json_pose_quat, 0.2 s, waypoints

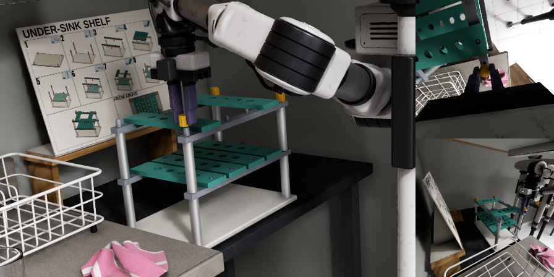R 533 219 1134, 0 0 -100, -100 0 0, 22. Base. Camera -320 1098 1406, 65 -72 -25, -75 -65 -9
{"arm": {"position": [0.533, 0.219, 1.134], "rotation": [0.001, 0.707, -0.707, 0.001], "gripper": 0.022}, "base": [0.000, 0.000, 0.000]}

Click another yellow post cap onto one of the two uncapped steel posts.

{"arm": {"position": [0.533, 0.218, 1.128], "rotation": [0.002, 0.707, -0.707, 0.001], "gripper": 0.000}}
